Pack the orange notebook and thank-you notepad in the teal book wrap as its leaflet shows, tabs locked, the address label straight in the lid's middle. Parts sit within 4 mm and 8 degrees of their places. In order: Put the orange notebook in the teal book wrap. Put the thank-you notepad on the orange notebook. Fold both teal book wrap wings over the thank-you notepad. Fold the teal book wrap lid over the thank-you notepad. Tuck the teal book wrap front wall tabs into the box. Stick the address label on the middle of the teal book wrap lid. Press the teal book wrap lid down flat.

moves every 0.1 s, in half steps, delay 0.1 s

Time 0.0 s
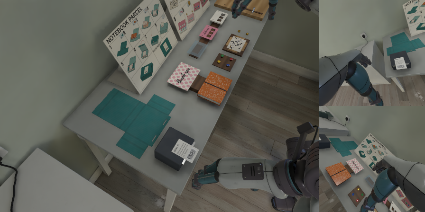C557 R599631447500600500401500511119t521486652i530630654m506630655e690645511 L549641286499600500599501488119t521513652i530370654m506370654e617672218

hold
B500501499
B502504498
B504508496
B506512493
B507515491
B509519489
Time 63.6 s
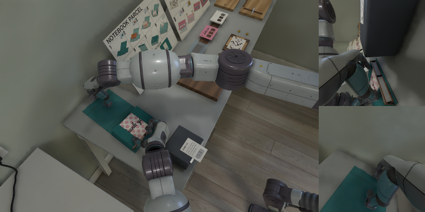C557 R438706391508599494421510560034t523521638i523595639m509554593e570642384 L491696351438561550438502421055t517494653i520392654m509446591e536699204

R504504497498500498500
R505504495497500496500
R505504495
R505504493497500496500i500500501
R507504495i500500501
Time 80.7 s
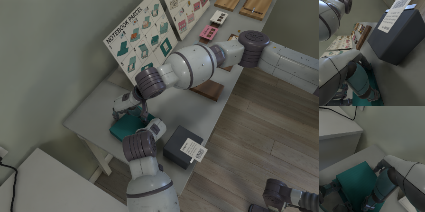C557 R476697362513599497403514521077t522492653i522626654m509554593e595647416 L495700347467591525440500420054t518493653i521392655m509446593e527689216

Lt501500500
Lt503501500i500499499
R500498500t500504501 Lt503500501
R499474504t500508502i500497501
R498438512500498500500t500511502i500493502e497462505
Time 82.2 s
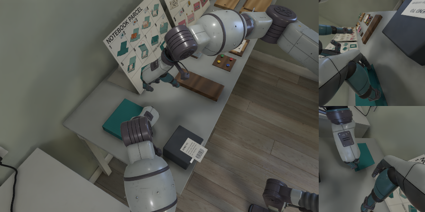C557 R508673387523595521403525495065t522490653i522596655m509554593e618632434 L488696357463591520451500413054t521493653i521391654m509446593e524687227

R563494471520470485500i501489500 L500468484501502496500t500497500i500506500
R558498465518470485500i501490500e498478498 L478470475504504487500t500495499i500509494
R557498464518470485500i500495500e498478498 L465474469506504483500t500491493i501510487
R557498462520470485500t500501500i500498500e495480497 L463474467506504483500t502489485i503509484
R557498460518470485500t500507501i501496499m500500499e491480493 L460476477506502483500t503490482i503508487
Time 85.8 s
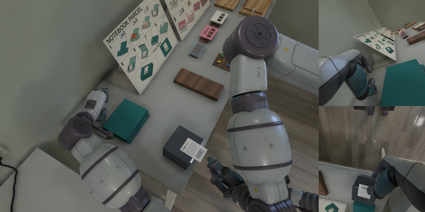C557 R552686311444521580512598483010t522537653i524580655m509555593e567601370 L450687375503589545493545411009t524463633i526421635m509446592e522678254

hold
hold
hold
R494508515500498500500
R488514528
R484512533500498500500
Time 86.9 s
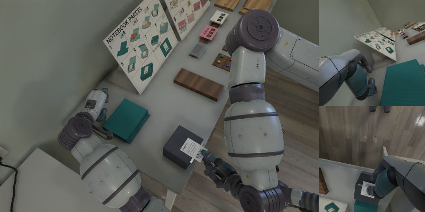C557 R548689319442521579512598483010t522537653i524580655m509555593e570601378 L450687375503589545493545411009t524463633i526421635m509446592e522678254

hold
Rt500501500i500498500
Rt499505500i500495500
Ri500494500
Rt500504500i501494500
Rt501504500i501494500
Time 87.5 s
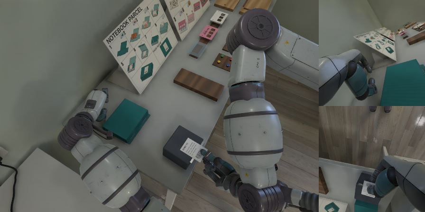C557 R547689320442521579512598483004t521540653i524575655m509555593e571601378 L450687375503589545493545411009t524463633i526421635m509446592e522678254

Rt500504500i501494500
Rt500504500i501494500
Rt500504500i501495500
Rt500504500
Rt500504500
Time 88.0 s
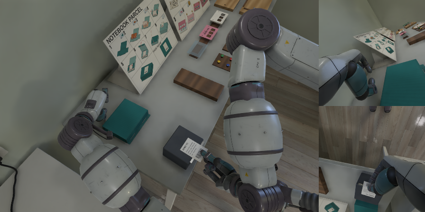C557 R547689320442521579512598483000t522546653i525567656m509555593e571601378 L450687375503589545493545411009t524463633i526421635m509446592e522678254

Rt500501499i500497499
Rt500502499i500494498m500499497
Rm500499496
R500496500t500504499m500499496
R502476498m500500496
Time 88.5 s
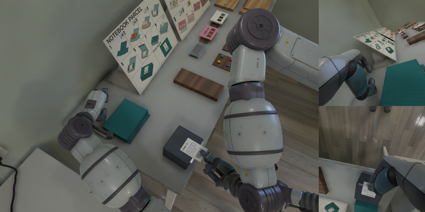C557 R547689320442521579512598483000t521547653i525564655m509554590e571601378 L450687375503589545493545411009t524463633i526421635m509446592e522678254

R504456497
R505444495
R500444498
R478454513494498499500e526468527
R450468531488498498500
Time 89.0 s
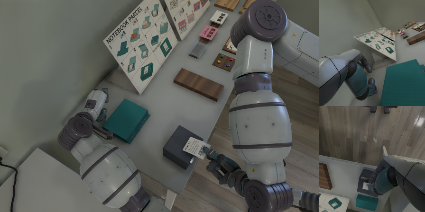C557 R548678319442521579512598483000t521547653i525564655m509554586e573595380 L450687375503589545493545411009t524463633i526421635m509446592e522678254

R428484547481496497500
R415496553479494497500
R411500555481494495500
R409502553485496494500e532518552
R409502553489498493500e521516533
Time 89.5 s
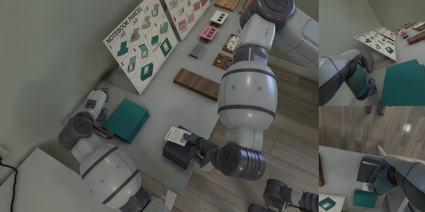C557 R529674330441536572517593468000t521547653i525564655m509554586e584596398 L450687375503589545493545411009t524463633i526421635m509446592e522678254

R408504551493498493500e511516521
R408506551493498491500e504518512
R409504553495498491500e499518506
R411504553495498493500e494522501
R408504551495498493500e489524495
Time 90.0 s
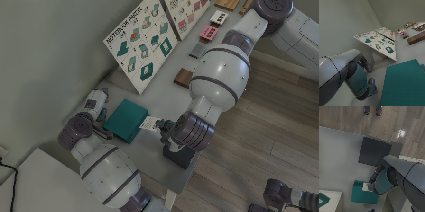C557 R505675344444546569525589461000t521547653i525564655m509554586e587600403 L450687375503589545493545411009t524463633i526421635m509446592e522678254

R410508551495498491500e484522488
R412508549495500493500e481518482
R427520541497500494500
R444534532497498496500
R466544519500498498500
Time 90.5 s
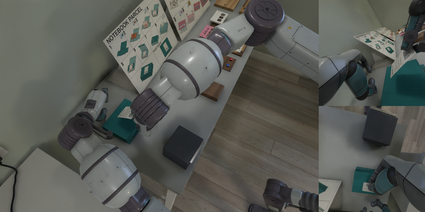C557 R482678358448554566532584456000t521547653i525564655m509554586e582606400 L450687375503589545493545411009t524463633i526421635m509446592e522678254

R489548506
R499548496
R503544495e498518500
R502528498e498508498
R502510500
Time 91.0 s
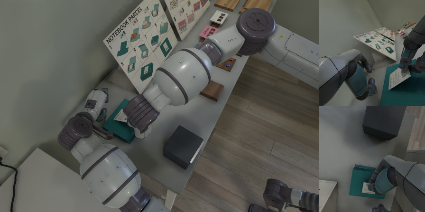C557 R478690360448555566533584456000t521547653i525564655m509554586e580614398 L450687375503589545493545411009t524463633i526421635m509446592e522678254

hold
hold
R498500502 L520504509502508500500
R499500504 L539510519502514500500
R499500504 L548512525502516498500
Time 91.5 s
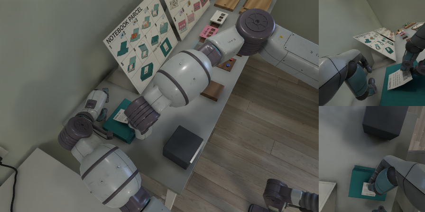C557 R478692360448554566533584457000t521547653i525564655m509554586e580614398 L451687376504589545491545411009t524463633i526421635m509446592e522678254

L548510525502518500500
L548512523502518500500
L544514522500516498500
L528518514500510498500
L513522506
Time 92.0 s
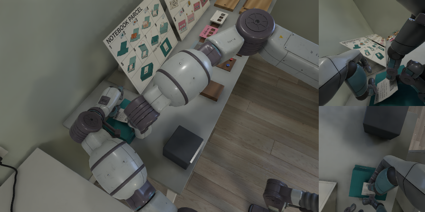C557 R478692360448555566533584457000t521547653i525564655m509554586e580614399 L465690382511589545478546414009t524463633i526421635m509446592e525682259

L504526499
R500500500 L502524498
L502520498
hold
Lt501503502
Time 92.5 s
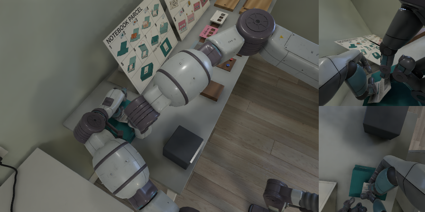C557 R478691360448554566533584457000t521547653i525564655m509554586e580614399 L466694382512589545477546414007t524460632i526421635m509446592e526684259

hold
Lt501504502
R496498503
R493496505 L502518500t501504502
R491494505 L504518499t501505502
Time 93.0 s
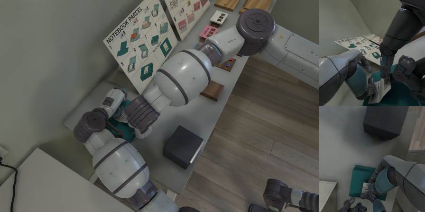C557 R478691360448554566533584457000t521547653i525564655m509554586e580614399 L466694382512589544476545414007t524460633i526421635m509446592e526683259

R491494505i500498499m500500499 L504520499
Rt500501500i500499500 L504520499t502506502
Rt500499500i500501500m500500501 Lt503506502
Rm500500501
Rt500499500i500501500 Lt504507502
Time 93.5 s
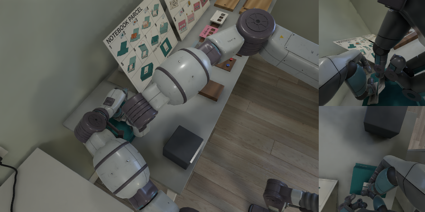C557 R476690361448555566533584456000t521547653i525565655m509554586e579614398 L467694382511589544476545414007t522460633i526421635m509446592e526684259

Rt500498500i500501500 Lt505507502
Rt500496500i499504500
Rt500493500i498512500m500500502
Rt500495500i498512499m500500504 Lt506507503
Rt501498500i499511499m500500504 Lt506507503
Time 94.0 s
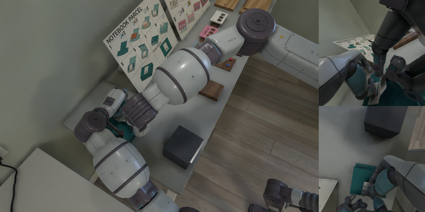C557 R476690362448554566533584457000t521543653i524569655m509554587e580614398 L467694382511589544476545414008t522461633i526421635m509446592e526684259

Ri499507500 Lt506507503
R501502496m500500502
R507502493 Lt504507502
R509502493i499501501
R509502493i500499501m500500501
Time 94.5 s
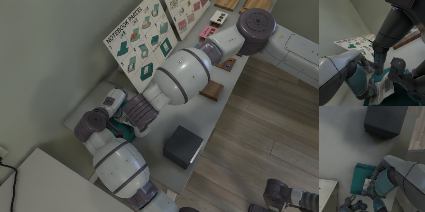C557 R477690361448554566533584457006t521540653i523580654m509554592e580614399 L467694382511589543476545414009t525462634i526421635m509446592e526683259

R511500490i500497500 Lt503506501
R513500490i501495500
R513500492i501495499 Lt500505501
R513500492i501494499
R513500490i501494499 Lt497505502
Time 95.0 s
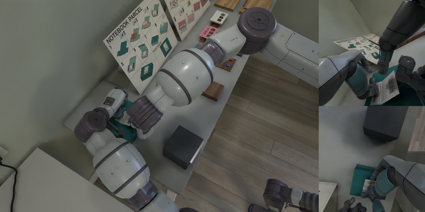C557 R480690359448554566532584457006t522540653i523580656m509554593e581614400 L467694382511589543476545414010t529463633i526421635m509446592e526684258

R514500488i501494499 Lt496505502
R516498488i501493498e505490503 Lt495504502
R519498489i501496499e505488503 Lt494504501
R521506509i500501500e512492514 Lt493504501
R526516525 Lt493504501
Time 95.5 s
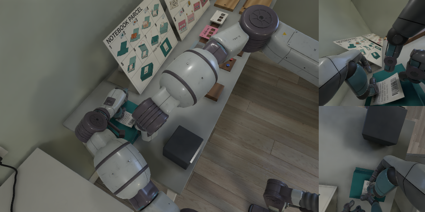C557 R484689357448554566532584457003t521540653i524573654m509554593e582612401 L468694381511590543477544413010t528463634i526421635m509446592e526684258

R521522531 Lt493504501
R514528528
R506532525 Lt494503501
R501532522 L496522501
R498526516i499505502 L502518498
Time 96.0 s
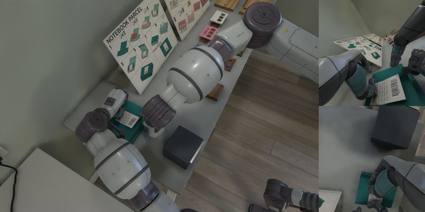C557 R490694363448554566532584457002t522540653i525571654m509554593e586614407 L468694381511590543477545413009t524463633i526421635m509446592e526684258

Ri498510503 L509512495
Ri498515504 L519512489
Ri497517504 L526510486t501505501
Ri497520505 L528512484t503504501e507528467
Ri497521505 L526512484t504503500e507526467
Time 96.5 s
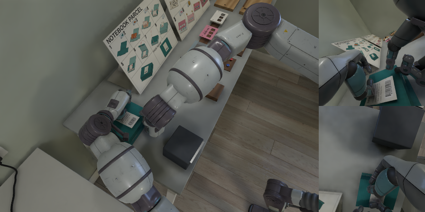C557 R490695364448554566533584457000t522541653i525565652m509554593e587615408 L472694379511589544476545414009t518463633i526421635m509446592e527688254

Ri497523505 L528512486t505503500e510526470
Ri496525505 L530514486t506502500
Ri496526505 L530514486t507502500
Ri496527505 L523514489t506502500
Ri496529505 L491512505t505501500
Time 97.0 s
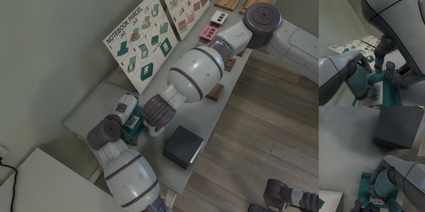C557 R490695364448554566533584457000t522541653i525567652m509554593e587615408 L480694375511589544476546414010t523463632i526421635m509446592e529693246

Ri496530505 L457512524t503501500
Ri496531505 L440514535t500501501
Ri495532505 L436514535t498501500
Ri495533505 L434512536t497501501
Ri495534504 L438512533t496501501
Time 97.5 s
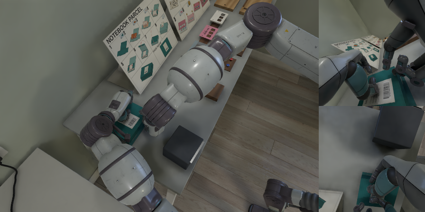C557 R490694365448554566532584457001t522541653i525570653m509554593e587615408 L472694379512589544477546414009t528462631i526421635m509446592e527687255

Ri495535503 L461514522t496501501
Ri495536503 L483512508t496501501
Ri495537503
Ri495538503
R497522505498500498500t500499500i495540503 L492508501t498504501i500498500
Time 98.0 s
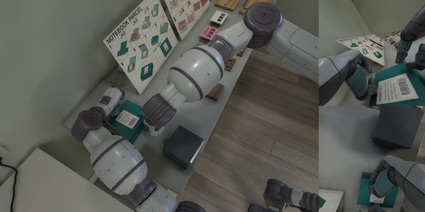C557 R490694365448554566532584457001t522541653i524570654m509554593e587615408 L464694384512589544477546414009t525462632i526421635m509446592e525681263

R502508502t500495500i494545501 L488486498t498508501i499495500
R508488501t500492500i494549499e507484505 L482462490t499513502i499492500
R519472503t500490500i494548498 L473450467500494500500t501511501i499490500e484480470
R528458510t500491500i496540497 L467452442500488500500t501508501i499491501e484488446
R533440520i502486500 L463458422500486500500t501503501e488498431
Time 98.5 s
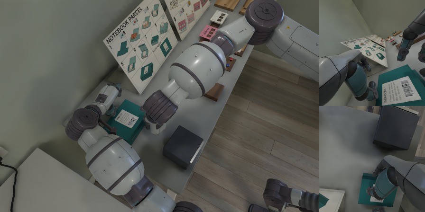C557 R492690365448555566533584456030t521533653i519613655m509554593e589611409 L460688381511589545478546414025t523474634i525412635m509446592e523678260

R540436523i503470502 L464466416500484500500
R540440527i503473501 L460470415498482500500
R536444527 L460472421498482500500
R523466517 L477484451
R507488505i500498500 L493496483
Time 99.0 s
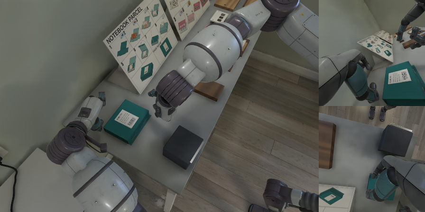C557 R502674371448555565533584456025t522527653i522590655m509554593e599603417 L449678359504589545492545411031t524477635i524407636m509446592e520678242

hold
hold
hold
hold
hold
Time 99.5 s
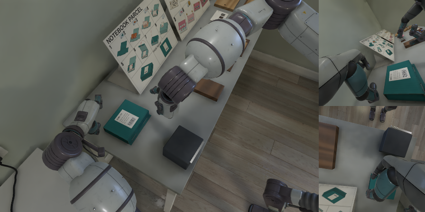C557 R503673372448555566533584456023t521527653i522588655m509554593e600602418 L448677357503589545493545411031t524477635i524407636m509446592e520678240

R502500500
hold
hold
hold
R488508514499488496500 L503508510t500496498i500503499
R477516525499474490500 L507516519500498500500t500493498i500507499
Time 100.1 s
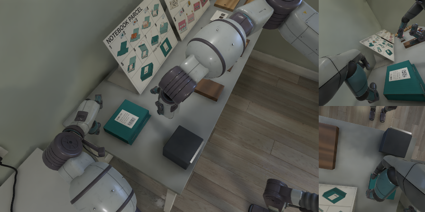C557 R503673372448555565534583457023t521527653i522588655m509554593e600602418 L449677357503589545493545411030t524477635i524407636m509446592e520678240

R473522534498470488500e507510509 L510520525t500490499i501510499
R473520534499470490500 L510518525t500490500i501510500
R472516530499470490500 L509516523t500492500i500505500
R474518530499470490500 L509516521t500499500i500501500
R472518532499470490500 L507518523t501502498i501504498m500500499
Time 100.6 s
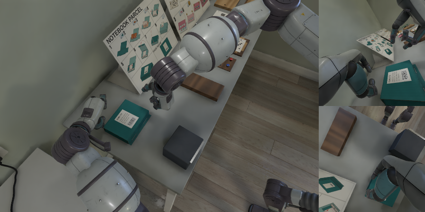C557 R495678380438562548553578467023t521527653i522588655m509554593e602606420 L451682363503589545494545411011t524464634i526419635m509446592e521680243

R472520532499470490500 L507520523500498500500t500505500i500502500m500500501
R472518530499470490500 L509518523t500500501i500502500m500500501
R472520530499470490500e496510499 L509518523t500497501i500500501
R468526529499472490500 L509518523t500495500
R463532525499474492500 L509520521t500496498i501505498m500500498
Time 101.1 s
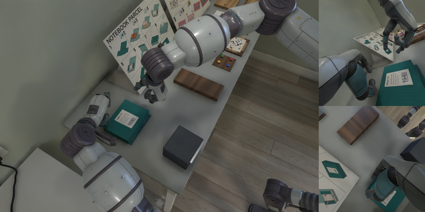C557 R487684387434569528568572483023t521527653i522588655m509554593e601610421 L453687370503589545494545411011t524465634i526421635m509446593e523683247

R462536516499484494500 L504524514t500500499i500501500m499500500
R464538505500494498500 L503530506t500500499i500501500m499500500e506508497
R467540497 L502530502t500500501i500498501m500500501
R471536496502500502500 L500528500
R479522491 L500520502
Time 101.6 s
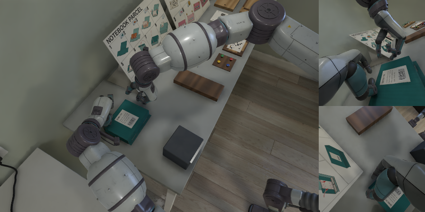C557 R477694389434572521572569489023t521527653i522588655m509554593e595617417 L455694372503589545494545411008t524463633i527422635m508446593e524685248

R486508488 L500510500
R490502485
R490502487 Li499499500
R493502493
hold
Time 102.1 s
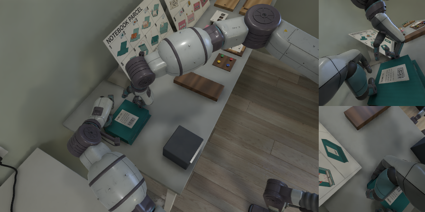C557 R474696386434572521572569490023t521527653i522588655m509554593e591619413 L455694372502590544494544411008t524462633i526421635m508446593e525685248

R498502500 Lt500501500
Rm499501500
Lt500502501
R498502498 L500510502t500502501
R495502497 L500512502
R495502495m500501501
R495502495
Ri499499499m501500501
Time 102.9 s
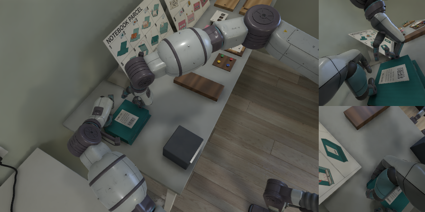C557 R474695386434572522572569490024t522527653i523589655m508555593e591619412 L455694372502590544494544411008t524462633i526421635m508446593e525685248

hold
hold
Lt501502501
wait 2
R495502493i499498500
R495502491m499500500e495494495
